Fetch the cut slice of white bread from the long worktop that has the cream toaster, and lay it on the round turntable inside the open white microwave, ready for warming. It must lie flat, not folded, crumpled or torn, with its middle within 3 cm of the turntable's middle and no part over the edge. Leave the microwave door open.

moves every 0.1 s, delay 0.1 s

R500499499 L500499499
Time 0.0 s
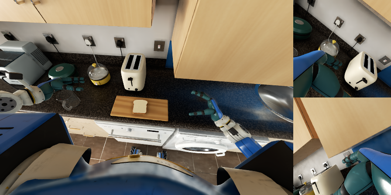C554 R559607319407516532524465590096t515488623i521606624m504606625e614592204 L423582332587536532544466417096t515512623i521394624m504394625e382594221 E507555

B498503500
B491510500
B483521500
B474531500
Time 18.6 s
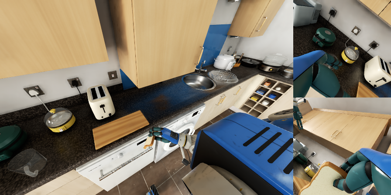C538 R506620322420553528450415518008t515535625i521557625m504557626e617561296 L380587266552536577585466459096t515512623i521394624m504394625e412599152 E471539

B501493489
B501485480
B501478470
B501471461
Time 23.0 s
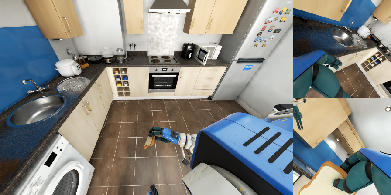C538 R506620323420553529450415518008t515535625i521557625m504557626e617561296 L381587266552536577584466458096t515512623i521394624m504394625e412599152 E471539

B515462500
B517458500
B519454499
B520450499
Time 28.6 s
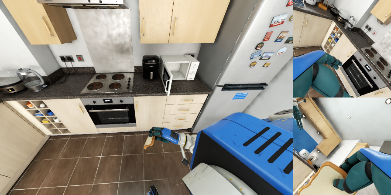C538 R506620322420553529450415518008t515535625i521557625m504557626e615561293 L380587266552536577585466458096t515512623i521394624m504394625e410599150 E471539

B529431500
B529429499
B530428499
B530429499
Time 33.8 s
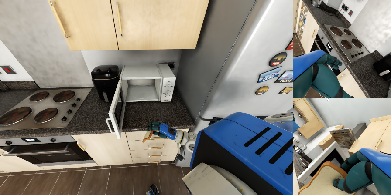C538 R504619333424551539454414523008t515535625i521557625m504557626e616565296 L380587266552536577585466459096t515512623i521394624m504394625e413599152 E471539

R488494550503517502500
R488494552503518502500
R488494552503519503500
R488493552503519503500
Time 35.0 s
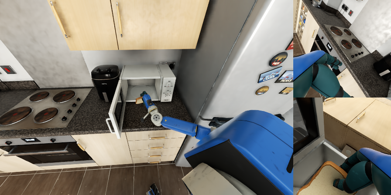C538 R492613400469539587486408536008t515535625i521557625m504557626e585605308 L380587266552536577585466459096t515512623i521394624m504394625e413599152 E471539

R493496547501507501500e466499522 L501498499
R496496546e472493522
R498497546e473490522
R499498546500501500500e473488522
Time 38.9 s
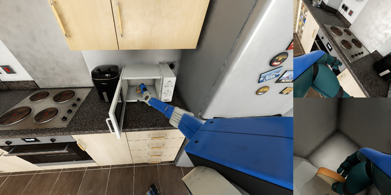C538 R488631449481561576485421560024t515527625i521566625m504566625e543595331 L380587266552536577585466459096t515512623i521394624m504394625e413599152 E471539

R503498481
R503498475
R503496473
R502495472
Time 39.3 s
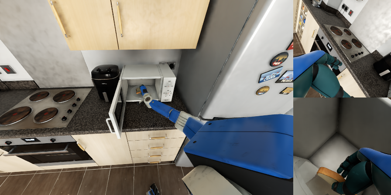C538 R489631442481562576485421560023t515527625i521566625m504566625e550600328 L380587266552536577584466458096t515512623i521394624m504394625e413599152 E471539

R503493471
R503488466
R503483460e532503488
R503481456501499500500e532501487
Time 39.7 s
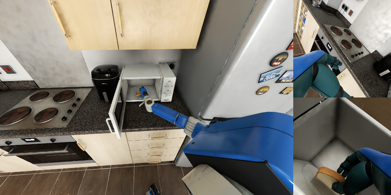C538 R489628429481562576485421560024t515527625i521566625m504566625e561604322 L380587266552536577584466459096t515512623i521394624m504394625e413599152 E471539

R503481454502499500500e529502486
R504481454503500500500e526504484
R503482453504500500500e523505483
R503483454504500500500e520505482
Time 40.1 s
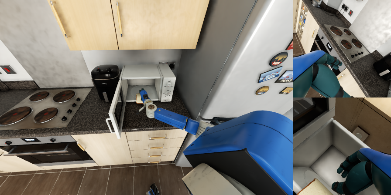C538 R490620410481560578485420558023t515527625i521566625m504566625e574605316 L380587266552536577584466458096t515512623i521394624m504394625e413599152 E471539

R503483453504500501500e518505482
R504483456504500501500
R503485460504500500500
R502488470503500500500
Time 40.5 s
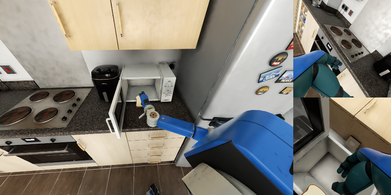C538 R491614392480556581485417554023t515528625i521566625m504566625e582607308 L380587266552536577584466458096t515512623i521394624m504394625e413599152 E471539

R502492479
R501495490501500501500
R501498496
hold
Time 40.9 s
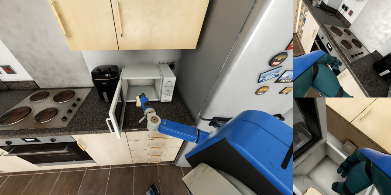C538 R491611385480554582485416552023t515528625i521566625m504566625e584608304 L380587266552536577584466459096t515512623i521394624m504394625e413599152 E471539

hold
R501499500 L501499499
R501504500e500503502 L501504499e500505500
R501512499e500511502 L501512499e500513500
R501520499e500519501 L501520499e501520500
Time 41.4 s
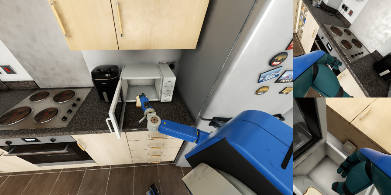C538 R491611385480554582485416552023t515528625i521566625m504566625e584608304 L380588266552536577585466458096t515512623i521394624m504394625e413599152 E471539

R501524499e499524499 L501524499e502523500
R501525500e499524498 L501525499e502524500
R501522499e499522500 L501521499e501522500
R501516499e500520502 L501516499e497520500
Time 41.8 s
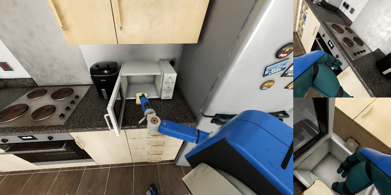C538 R491613385480554582485416552023t515528625i521566625m504566625e584608304 L380589266552536577584466459096t515512623i521394624m504394625e413600152 E471539

Re500513503 Le496512500
hold
hold
hold
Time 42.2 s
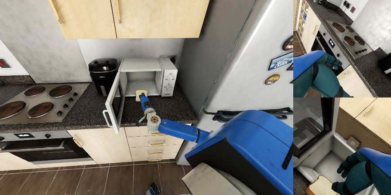C538 R491611385480554582485416552023t515528625i521566625m504566625e584608305 L380587266552536577585466459096t515512623i521394624m504394625e412599152 E471539

R501500499
R501499501
R500498509499500500500
R500497520498500499500
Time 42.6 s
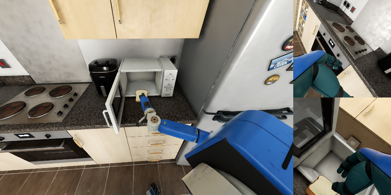C538 R491611385480554582485416552023t515528625i521566625m504566625e584608305 L380587266552536577585466459096t515512623i521394624m504394625e413599152 E471539

R499495533496500499500
R499494542495500499500e489486524
R498494547494500500500e487484526
R499494547494500500500e486484525
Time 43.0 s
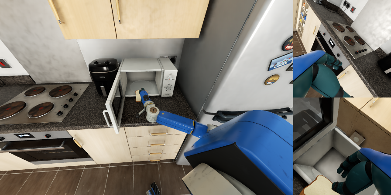C538 R491610400481559579484419557023t515528625i521566625m504566625e581604311 L380587266552536577585466459096t515512623i521394624m504394625e413599152 E471539

R499495541495500499500e486486521
R500498536496500499500e487488518
R500504529496500499500e487492513
R500508524497500500500e487496510
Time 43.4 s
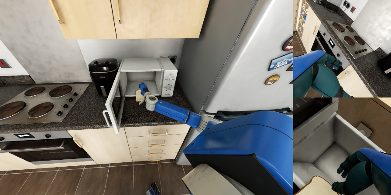C538 R490610416482564574484423562023t515528625i521566625m504566625e576598320 L380587266552536577585466459096t515512623i521394624m504394625e413599152 E471539

R499509518498500500500
R499510513
R500509509499500500500
R500508507
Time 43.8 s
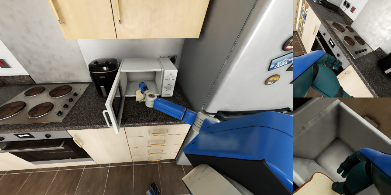C538 R490615424482567572483425565023t515528625i521566625m504566625e571598323 L380587266552536577585466459096t515512623i521394624m504394625e413599152 E471539

R501503508
R500498510
R500496513
R500497515
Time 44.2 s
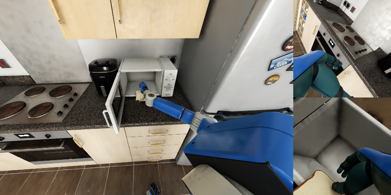C538 R489616428482567572483426565023t515528625i521566625m504566625e568598325 L380587266552536577585466459096t515512623i521394624m504394625e413599152 E471539

R500498518
R500498520
R500498521
R500499521
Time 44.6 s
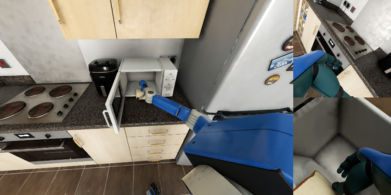C538 R489615436482567572483426565023t515528625i521566625m504566625e564596327 L380587266552536577585466459096t515512623i521394624m504394625e413599152 E471539

R499499521t500501499
R500499521e483491509
R499498520
R500498520
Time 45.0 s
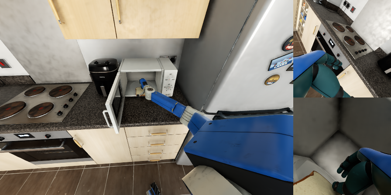C538 R489616445482567572483426565022t515529624i521566625m504566625e557594331 L380587266552536577585466459096t515512623i521394624m504394625e413599152 E471539

R500498521t500499501
R500498521
R500497520
R500498520
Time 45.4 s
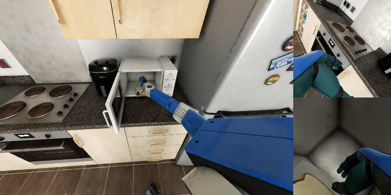C538 R489616454482567572483426565023t515528625i521566625m504566625e548590334 L380587266552536577585466459096t515512623i521394624m504394625e413599152 E471539

R499498519
R499498515
R500490507501501500500
R501480498503501500500
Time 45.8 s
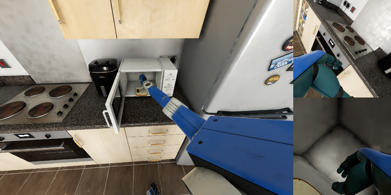C538 R488615461481567572483426565023t515528625i521566625m504566625e535585337 L380587266552536577585466459096t515512623i521394624m504394625e413599152 E471539

R504476485504500501500e536511497
R505479473504500501500
R505484460503500501500
R504486452503500501500
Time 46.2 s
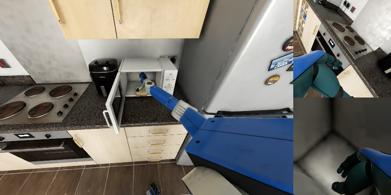C538 R489607454482563575484422561023t515528625i521566625m504566625e546588335 L380587266552536577584466458096t515512623i521394624m504394625e413599152 E471539

R503488447503499501500
R503488446503499501500e540512482
R504489445503500501500e536510482
R504490443
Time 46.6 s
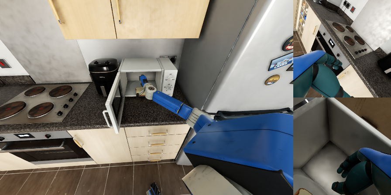C538 R490602433480560577485420558023t515528625i521566625m504566625e565595328 L380587266552536577584466458096t515512623i521394624m504394625e413599152 E471539

R505491444502500500500
R504492443503500501500
R505493442503500501500e522511478
R504493444503500501500e520508480
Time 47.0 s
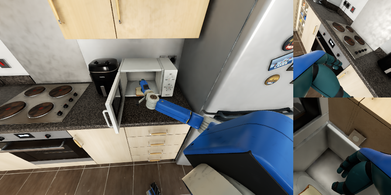C538 R491600410480558579486418556023t515528625i521566625m504566625e577599319 L380587266552536577584466458096t515512623i521394624m504394625e413599152 E471539

R504493447e517508481
R504493453502501501500e512509482
R504494464502501501500
R503495476
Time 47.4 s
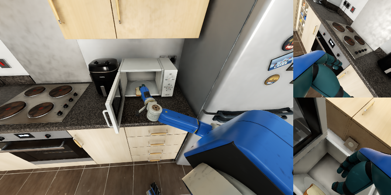C538 R492597389480556581486417554023t515528625i521566625m504566625e584603311 L380587266552536577584466458096t515512623i521394624m504394625e413599152 E471539

R501498488501500500500
R501498496
hold
hold
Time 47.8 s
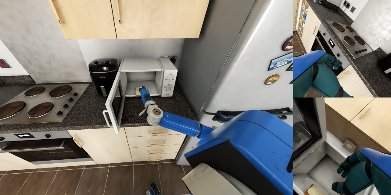C538 R492597384480555581486416553023t515528625i521566625m504566625e585604308 L380587266552536577584466459096t515512623i521394624m504394625e413599152 E471539

R500501508
R499503519499500500500
R498506531498500500500e492494513
R498507539498500500500
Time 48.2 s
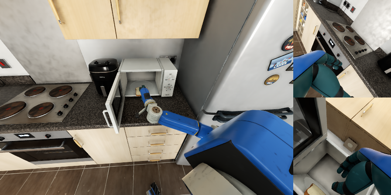C538 R492598390480556581486417554023t515528625i521566625m504566625e584604310 L380587266552536577585466459096t515512623i521394624m504394625e412599152 E471539

R498509543497500499500
R498509544497500499500
R498509545497500500500e483493517
R498509544497500500500e482492518
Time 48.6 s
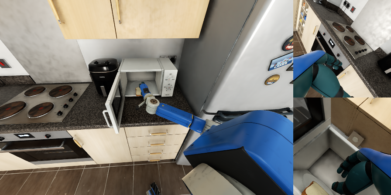C538 R491603408481559578485419557023t515528625i521566625m504566625e579601316 L380587266552536577585466459096t515512623i521394624m504394625e413599152 E471539

R498509539497500500500e483492516
R498510534497500499500
R499510530497500499500
R499510526497500499500
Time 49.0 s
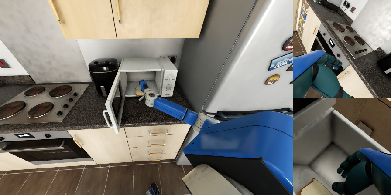C538 R490608424481562576485422561023t515528625i521566625m504566625e572598323 L380587266552536577585466459096t515512623i521394624m504394625e413599152 E471539

R500511521497500500500
R500511515497500500500
R500511508
R500510505498500499500
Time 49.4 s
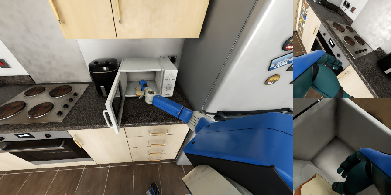C538 R489613432481566573484425564023t515528625i521566625m504566625e566597326 L380587266552536577585466459096t515512623i521394624m504394625e413599152 E471539

R501507508
R500501513
R500499516
R500498517
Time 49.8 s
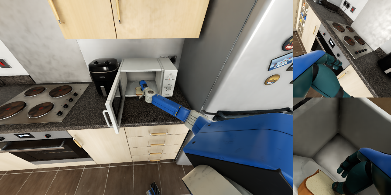C538 R489616436482567572484426565023t515528625i521566625m504566625e562597327 L380587266552536577585466459096t515512623i521394624m504394625e413599152 E471539

R500498517
R500498516
R500498517e486492508
R501499517e485492508
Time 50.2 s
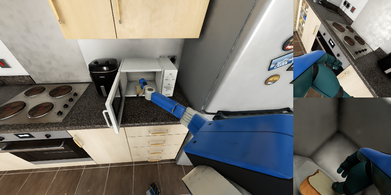C538 R489616444482567572483426565023t515528625i521566625m504566625e557595330 L380587266552536577585466459096t515512623i521394624m504394625e413599152 E471539

R500499517e483492507
R500498517
R500498517
R500498516
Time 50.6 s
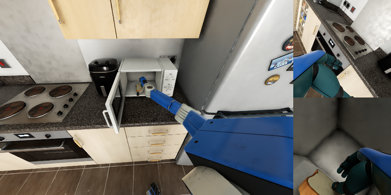C538 R489616451482567572483426565023t515528625i521566625m504566625e551592333 L380587266552536577585466459096t515512623i521394624m504394625e413599152 E471539

R500497516
R501497513
R501490506502500501500
R501481498503500501500
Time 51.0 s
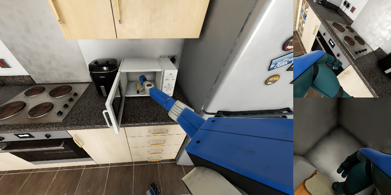C538 R489615457482567572483425565023t515528625i521566625m504566625e542588335 L380587266552536577585466459096t515512623i521394624m504394625e413599152 E471539

R503477487503500501500
R504479476503500501500
R504483464503500501500
R503485455503500501500e541512486
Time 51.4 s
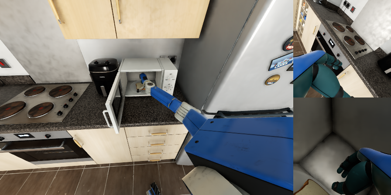C538 R489607451481563575485422561023t515528625i521566625m504566625e550590334 L380587266552536577584466458096t515512623i521394624m504394625e413599152 E471539

R503487450503500501500e540511484
R504488449503500501500
R504490447503500501500
R504490446503500500500
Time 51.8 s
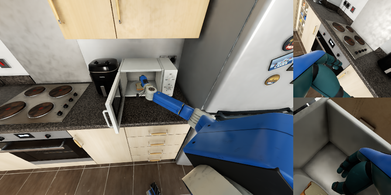C538 R490602431480560577486420558023t515528625i521566625m504566625e566595327 L380587266552536577584466458096t515512623i521394624m504394625e413599152 E471539

R504491445503500500500e527508481
R504492445
R504494444502500501500
R504494445503500501500e519510479
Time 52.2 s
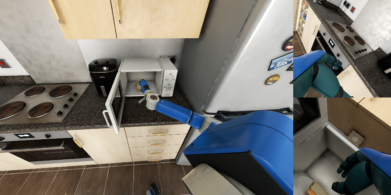C538 R491599408480558579486418556023t515528625i521566625m504566625e578599319 L380587266552536577584466458096t515512623i521394624m504394625e413599152 E471539

R504494449
R504494456502500500500
R503495467
R502496477501500501500
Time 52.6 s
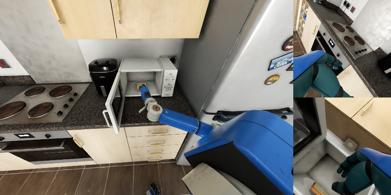C538 R492597389479555581486417553023t515528625i521566625m504566625e584602311 L380587266552536577584466458096t515512623i521394624m504394625e413599152 E471539

R501498488501500501500
R501499496
hold
hold
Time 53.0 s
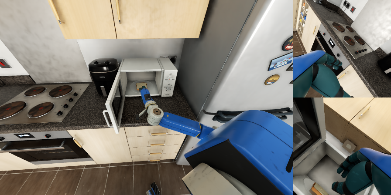C538 R492597385479554581487416553023t515528625i521566625m504566625e586604308 L380587266552536577584466459096t515512623i521394624m504394625e413599152 E471539

hold
hold
hold
hold
